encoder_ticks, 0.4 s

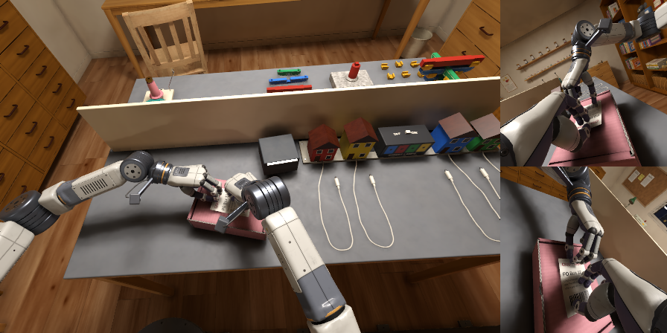R joints 85 53 -75 97 -85 64 168, 586 -188 86, 3 1 -100, 58 81 3, 30, tips 15 25 124, 24 69 125, 6 70 125, -10 40 66, -22 39 60. L joints 71 23 -68 85 106 -41 -24, 576 -108 86, -4 -55 -84, -32 80 -51, 3, tips 17 -41 119, 23 -58 122, 6 -60 121, -10 -43 56, -22 -42 51. Torso joints 525. Base. Camera 335 -335 696, 51 21 -83, 30 -95 -5
3019,2650,1200,3150,1081,2776,3960,30,15,25,124,24,69,125,6,70,125,-10,40,66,-22,39,60,2861,2304,1275,3011,3253,1585,1775,3,17,-41,119,23,-58,122,6,-60,121,-10,-43,56,-22,-42,51,525,0,0,2048

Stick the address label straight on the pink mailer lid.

3006,2651,1196,3150,1074,2763,3955,30,15,25,124,24,70,125,6,70,125,-10,40,66,-21,39,60,2861,2302,1275,3007,3254,1584,1773,0,17,-45,118,23,-56,122,6,-57,121,-11,-43,56,-22,-41,51,525,0,0,2048
